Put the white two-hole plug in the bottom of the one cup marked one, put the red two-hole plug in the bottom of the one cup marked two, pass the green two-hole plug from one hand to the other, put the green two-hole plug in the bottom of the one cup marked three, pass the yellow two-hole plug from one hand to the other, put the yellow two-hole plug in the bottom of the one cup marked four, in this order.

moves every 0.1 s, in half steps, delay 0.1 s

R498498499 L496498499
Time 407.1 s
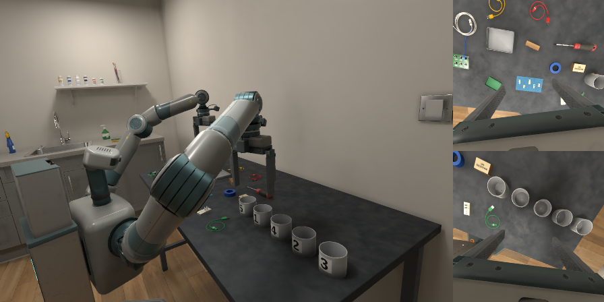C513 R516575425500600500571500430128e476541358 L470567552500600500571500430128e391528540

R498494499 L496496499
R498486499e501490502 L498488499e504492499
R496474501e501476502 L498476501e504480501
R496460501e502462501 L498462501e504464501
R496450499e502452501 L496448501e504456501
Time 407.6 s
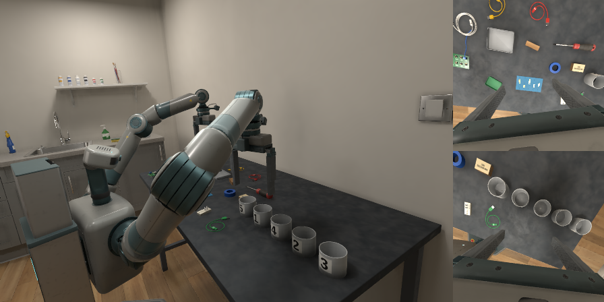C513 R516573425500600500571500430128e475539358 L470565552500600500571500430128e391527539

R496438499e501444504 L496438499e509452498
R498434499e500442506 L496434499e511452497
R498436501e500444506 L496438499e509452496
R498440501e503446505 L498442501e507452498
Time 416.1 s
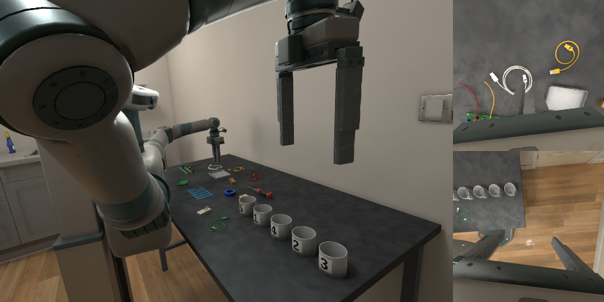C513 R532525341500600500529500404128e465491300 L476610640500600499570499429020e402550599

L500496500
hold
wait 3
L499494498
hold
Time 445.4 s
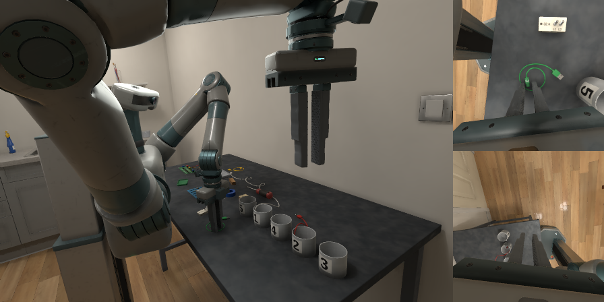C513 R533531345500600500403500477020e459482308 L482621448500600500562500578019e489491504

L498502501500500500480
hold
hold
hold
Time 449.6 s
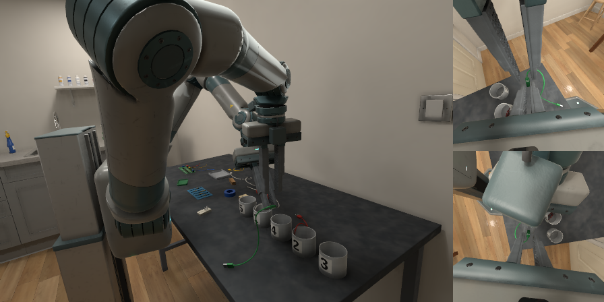C513 R525561389499600506598500521023e479483314 L524574391514579440402501478010e474476491

R498500501
R499510498
R500524494
R499540487
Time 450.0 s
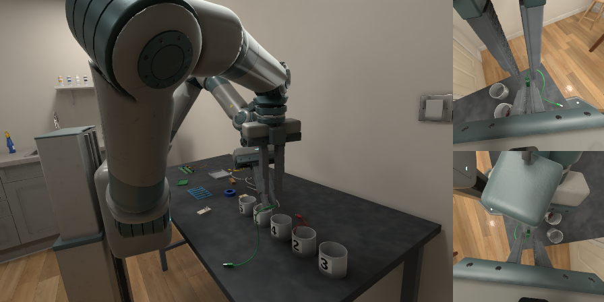C513 R525561389499600507598500521023e479483314 L524574391514579440402501478010e474476491

R500550484
R500546485
R501532490
R499516496
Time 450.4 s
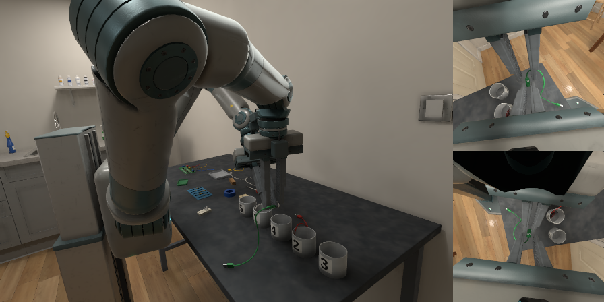C513 R525569386498600507598500521023e481486312 L524574390514579440402501478010e474476491

hold
hold
hold
R498498499500500500477
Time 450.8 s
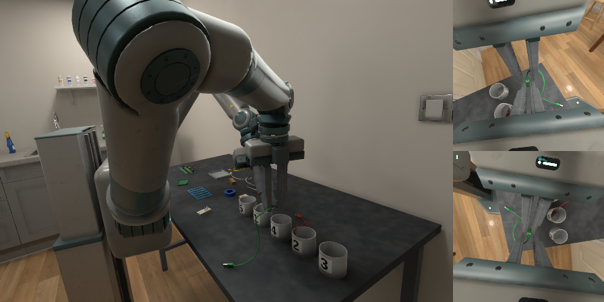C513 R525571385498600507598500521023e481486311 L524574391514579440402501478010e474476491

hold
hold
R498498501
hold
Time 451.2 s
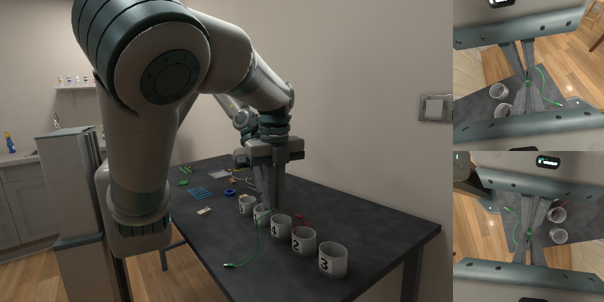C513 R525571385498600507598500521010e481487311 L524574390514579440402501478010e474476491

hold
hold
hold
hold
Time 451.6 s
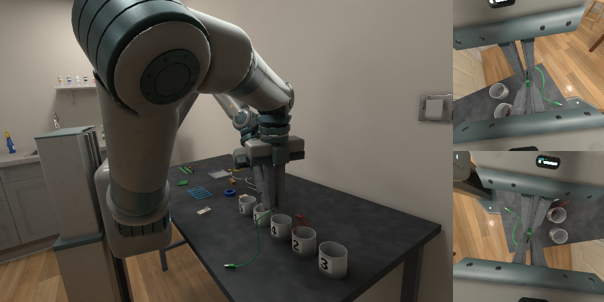C513 R525571385498600507598500521010e481487311 L524574391514579440402501478010e474476491

L498498501500500500510
hold
hold
hold
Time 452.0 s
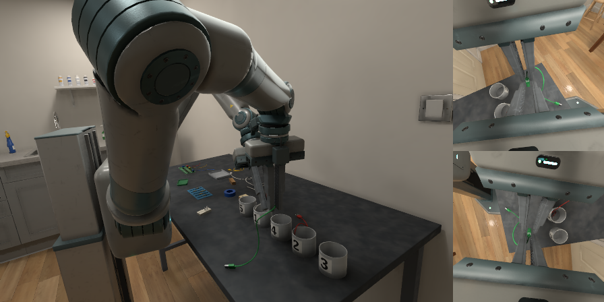C513 R525571385498600507598500521010e481487311 L524574391514579440402500478020e474476491

L495494511
R499498502 L495488528
R515504500 L493480558
R540512498498500499500e533508509 L495474590504500501500
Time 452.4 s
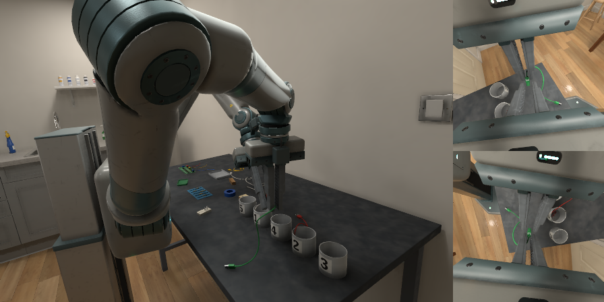C513 R525571385498600507598500521010e481487311 L524573392514579440402500478020e474476493

R571524496496500499500e553512518 L499476615508498502500
R600536497494500498500e572512531 L504484627512498503500
R616546499495498497500e584518541 L509494633514498504500
R621554503495498497500e596536535 L512502635515498504500
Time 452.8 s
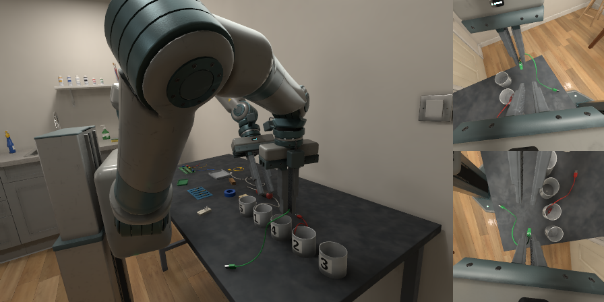C513 R536575385498600505598501521010e489488314 L524570409514581442403501478020e468473505

R614558507495498497500e594542535 L518508639517498505500
R601562510e587538539 L520512639517498505500
R581564513497500495500e576538534 L523514640517498505500e491512566
R561566514497500495500e569546522 L523516642517498505500e499526582
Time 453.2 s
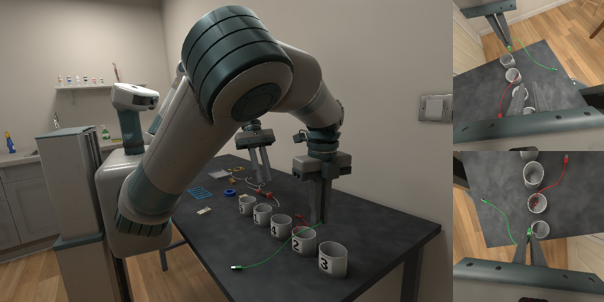C513 R555584385498600502597501522010e504494320 L527571432512586450403500477020e464472516

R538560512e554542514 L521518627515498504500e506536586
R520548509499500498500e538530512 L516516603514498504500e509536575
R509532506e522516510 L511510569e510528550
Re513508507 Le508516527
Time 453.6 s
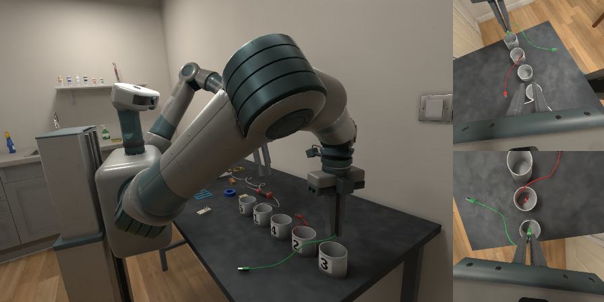C513 R564595387499600500597500522010e514500323 L531574453510590457403500476020e463477530

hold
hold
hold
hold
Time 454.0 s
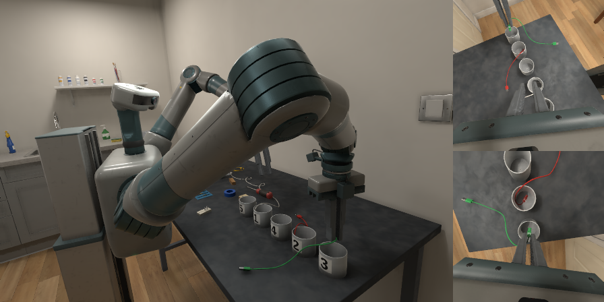C513 R564597387500600500597500522010e515501324 L532575457510591459403500475020e464479534

hold
L498498501
hold
hold
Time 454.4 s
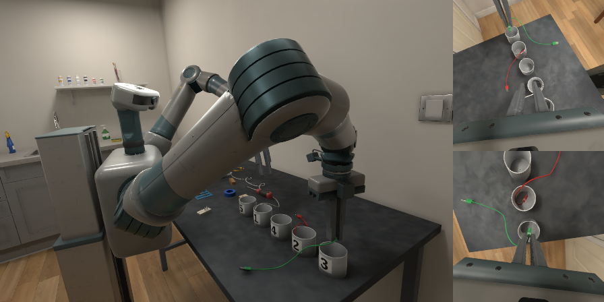C513 R564597387500600500597500522010e515501324 L532575457510591459403500475020e464479533

hold
hold
hold
hold
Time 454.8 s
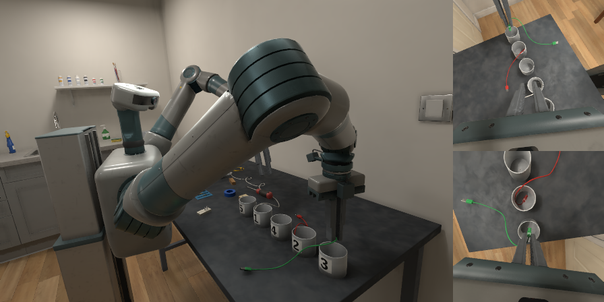C513 R564597387500600500597500522010e515501324 L532575457510591459403500475020e464479533

hold
hold
hold
hold
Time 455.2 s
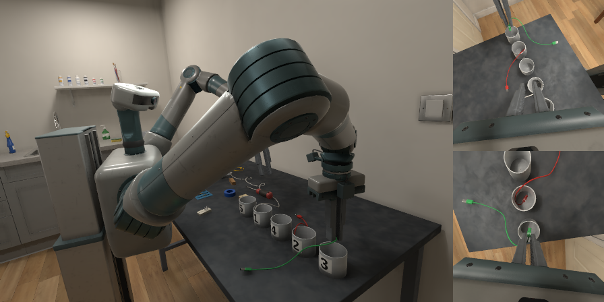C513 R564597387500600500597500522010e515501324 L532575457510591459403500475020e464479533

hold
hold
hold
hold
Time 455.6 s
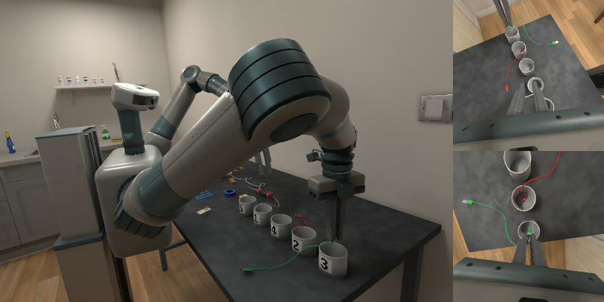C513 R564597387500600500597500522010e515501324 L532575457510591459403500475020e464479533

hold
hold
hold
hold
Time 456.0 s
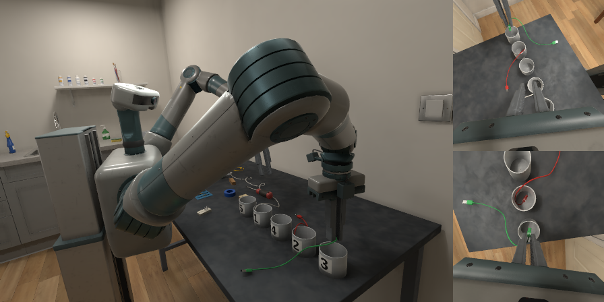C513 R564597387500600500597500522010e515501324 L532575457510591459403500475020e464479533

hold
hold
hold
hold
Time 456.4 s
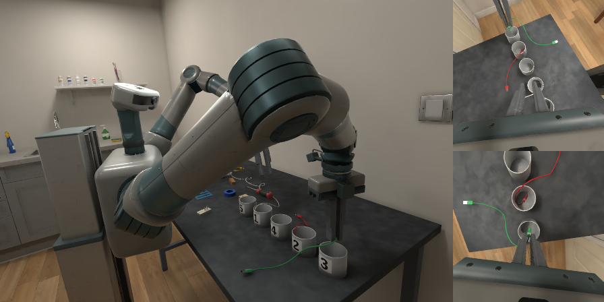C513 R564597387500600500597500522010e515501324 L532575457510591459403500475020e464479533

hold
hold
hold
hold
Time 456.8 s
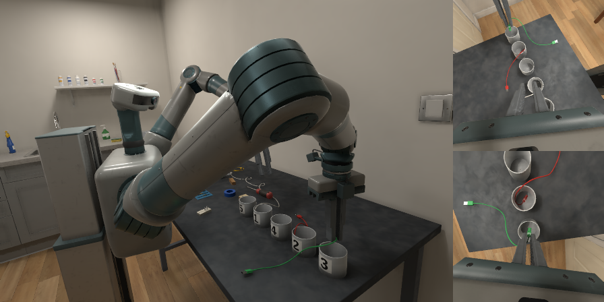C513 R564597387500600500597500522010e515501324 L532575457510591459403500475020e464479533

hold
hold
hold
hold
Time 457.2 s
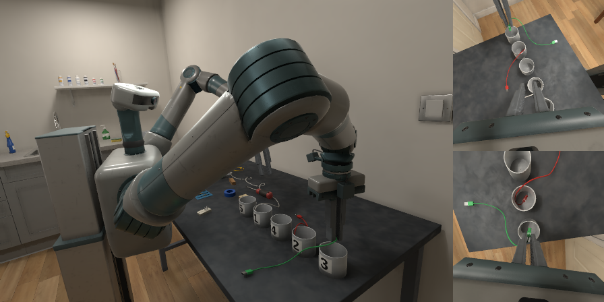C513 R564597387500600500597500522010e515501324 L532575457510591459403500475020e464479533

hold
hold
hold
hold
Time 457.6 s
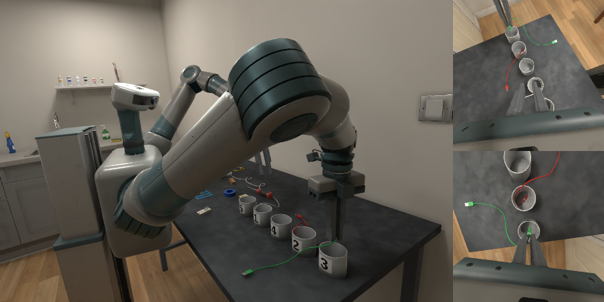C513 R564597387500600500597500522010e515501324 L532575457510591459403500475020e464479533

hold
hold
hold
hold
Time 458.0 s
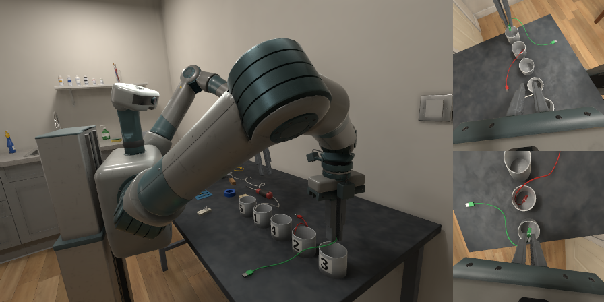C513 R564597387500600500597500522010e515501324 L532575457510591459403500475020e464479533

hold
R497510503498494499500
R499524504498488499500
R498536506500468500500
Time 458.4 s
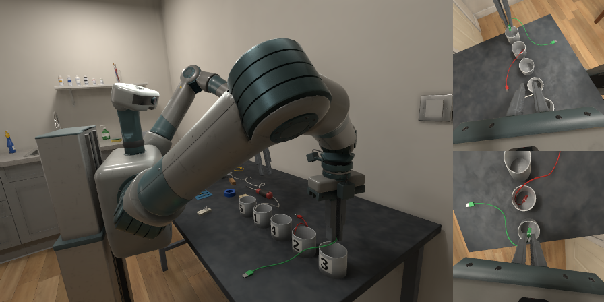C513 R564598387500600500597500523010e515501324 L532575457510591459403500475020e464479533

R499540504500448500500
R499538504500430500500e525540490
R499532504501420498500e523542490 L498498501
R499530504500414500500e523542490
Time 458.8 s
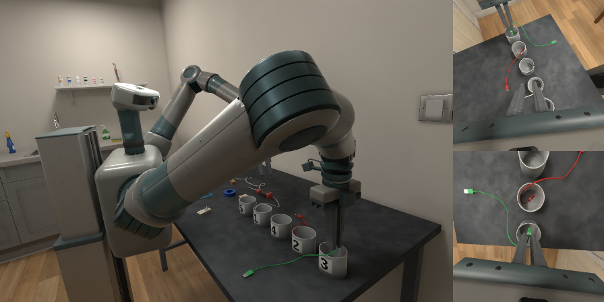C513 R564604388500600500588500547010e518505324 L532575457510591459403500475020e464479533

R499528504500412500500
R499526504500412500500
R499526504500412500500
R499526504500412500500
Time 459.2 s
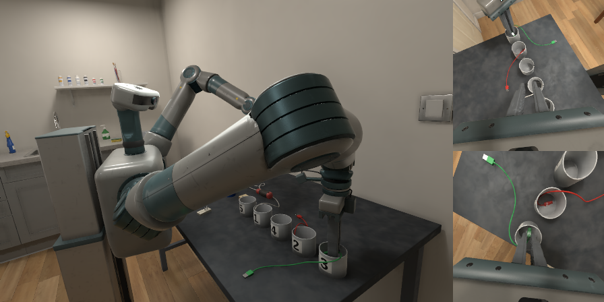C513 R565610388500600499554501584010e521511322 L532575457510591459403500475020e464479533

R499526504500412500500e517536492
R499526504501412498500
R499526504501416498500
R499522502500430500500
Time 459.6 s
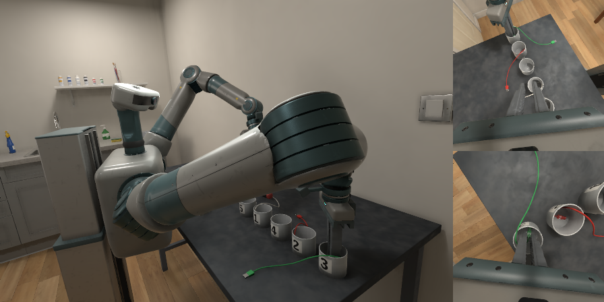C513 R565614389500600499506501600010e524516321 L532575457510591459403500475020e464479533

R498514501500448500500
R498508501500468500500
hold
hold
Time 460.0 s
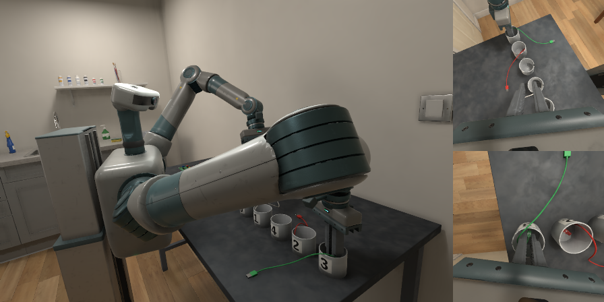C513 R565618389500600499472501596010e525519320 L532575457510591459403500475020e464479533

hold
hold
R498498501500500500510
R498498501500500500507
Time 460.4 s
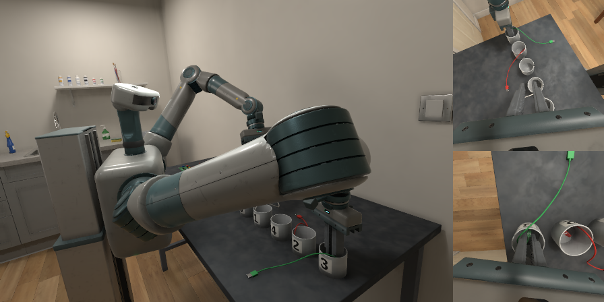C513 R565618389500600500469501595012e525519320 L532575457510591459403500475020e464479533

hold
hold
R498488501
R498470501
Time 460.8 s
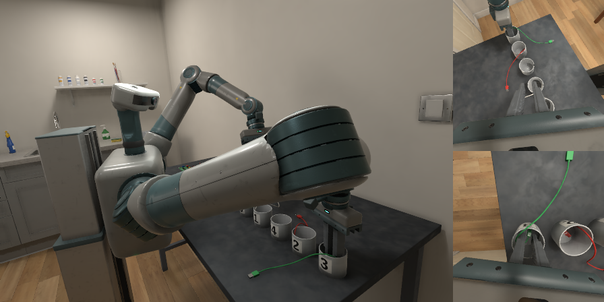C513 R565618389500600500469500595017e525519320 L532575457510591459403500475020e464479533

R498442501e489484495
R498412501e481474493
R498402501
R498412501
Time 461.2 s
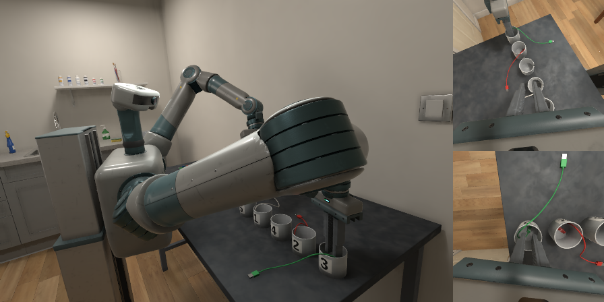C513 R565608389500600500469500595017e523517319 L532575457510591459403500475020e464479533

R498438501
hold
hold
hold
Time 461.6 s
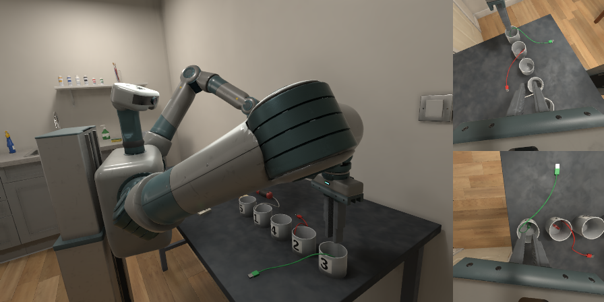C513 R565598389500600500469500595017e520512319 L532575457510591459403500475020e464479533

hold
hold
hold
hold
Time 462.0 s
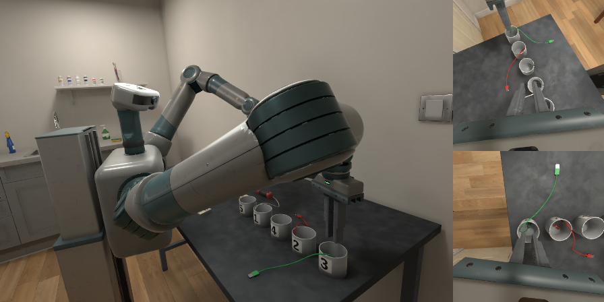C513 R565598389500600500469500595017e520512319 L532575457510591459403500475020e464479533

hold
hold
hold
L496500524502500501500
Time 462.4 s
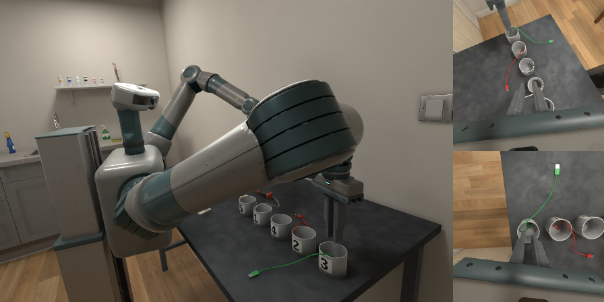C513 R565598389500600500469500595017e520512319 L532575457510591459403500475020e464479533

L493502552504502501500e493518542
L487506596506502502500e485536581
L484512632508502502500e477556614
L482514655510502503500e469572628
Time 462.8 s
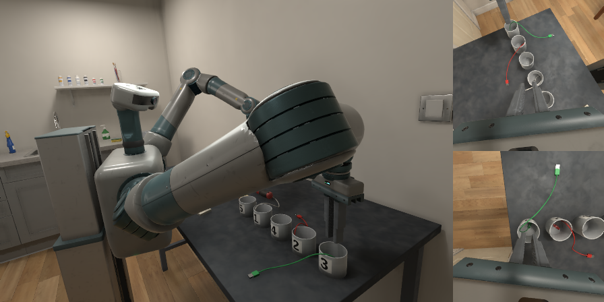C513 R565598389500600500469500595017e520512319 L531575467509592461403500476020e462481539

L482518665512504501500e466586632
L481520667514504502500e463596627
L481522667514504504500e458592613
L481524667514502504500e457592600
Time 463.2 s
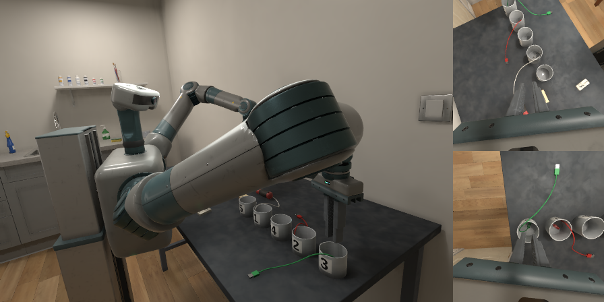C513 R565598389500600500469500595017e520512319 L528578494508594466402500478020e456494562

L481524667514502504500e455584585
L481526667514504504500e455586579
L483528667514504504500
L483528667512504503500
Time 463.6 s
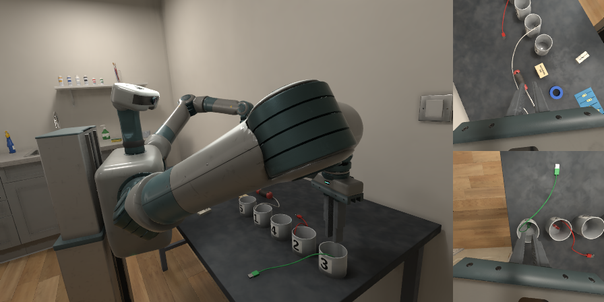C513 R565598389500600500469500595017e520512319 L526583522506596473402500480020e447509578

L481530667514504502500e461568548
L482532665514504502500
L482532665514504502500
L482532665514504502500
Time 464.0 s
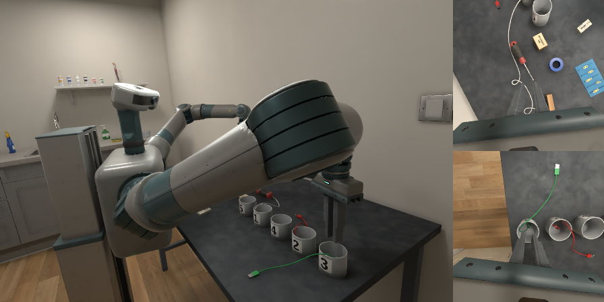C513 R565598390500600500469500595017e520512319 L523588550504598479402500482020e439521587

L482534663514504502500
L482536663514502504500e484548521
L482536663514502504500
L482538663514504502500
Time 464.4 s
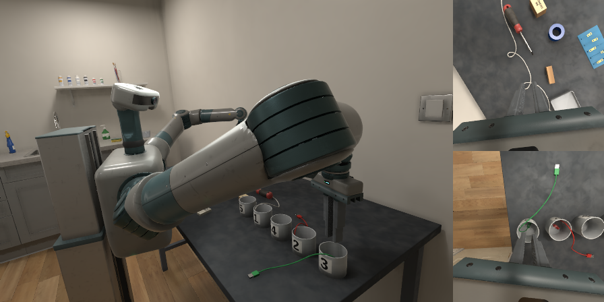C513 R565598390500600500469500595017e520512319 L521594577502599485401500484020e434528591

L482538663514504502500
L485540661514504502500
L485542661514504502500
R499498498 L485544659514504502500e530522497
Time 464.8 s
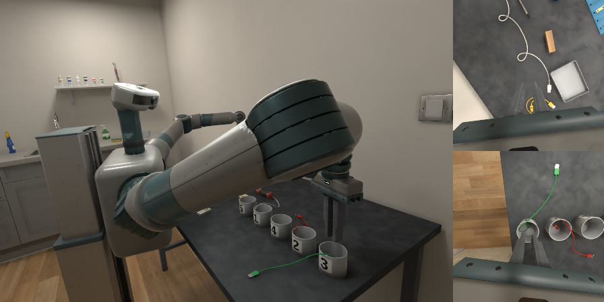C513 R565598390500600500469501595017e520512319 L518601605501600492401500486020e433535594

L485544653515504500500e536522497
L488536627513504499500e538520496
L492528595511502499500e534516495
L496514555e526512496
